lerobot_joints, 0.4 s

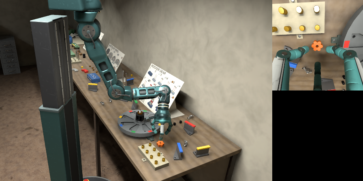R joints -16 16 79 -40 -100 -85, 461 35 85, 0 0 -100, -9 100 0, 51, tips 0 -34 153, 29 17 152, -29 17 152. Torso joints 816. Base. Camera 485 -1101 878, -14 89 -42, 99 17 3
{"j1.pos": -15.7, "j2.pos": 15.6, "j3.pos": 78.6, "j4.pos": -39.8, "j5.pos": -99.9, "j6.pos": -84.5, "grip.pos": 35, "thumb_x.pos": 0.0, "thumb_y.pos": -34.4, "thumb_z.pos": 152.6, "index_x.pos": 29.2, "index_y.pos": 16.9, "index_z.pos": 152.4, "middle_x.pos": -29.2, "middle_y.pos": 16.9, "middle_z.pos": 152.3, "t1.pos": 816.3, "forward.pos": 0.0, "left.pos": 0.0, "turn_left.pos": 0.0}

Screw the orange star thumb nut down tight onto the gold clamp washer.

{"j1.pos": -15.6, "j2.pos": 17.8, "j3.pos": 64.2, "j4.pos": -38.7, "j5.pos": -91.7, "j6.pos": -75.2, "grip.pos": 35, "thumb_x.pos": 0.0, "thumb_y.pos": -33.8, "thumb_z.pos": 152.4, "index_x.pos": 29.7, "index_y.pos": 16.8, "index_z.pos": 152.5, "middle_x.pos": -29.7, "middle_y.pos": 16.8, "middle_z.pos": 152.4, "t1.pos": 816.3, "forward.pos": 0.2, "left.pos": 0.0, "turn_left.pos": 0.0}
